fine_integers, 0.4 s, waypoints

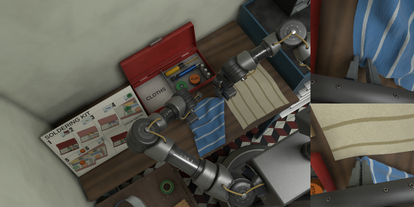R 457 47 34, -1 7 -100, -100 -8 0, 3. L 452 231 15, 1 -7 -100, -100 -8 0, 17. Base. Camera 76 415 1428, 35 -6 -94, -49 -86 -13
45715,4721,3416,-22765,20946,842,274,45199,23071,1489,22759,-21022,784,1710,0,0,0

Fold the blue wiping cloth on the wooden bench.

45761,4756,3414,-22769,20953,843,504,45222,23088,1171,22723,-20982,691,555,-3,0,-4
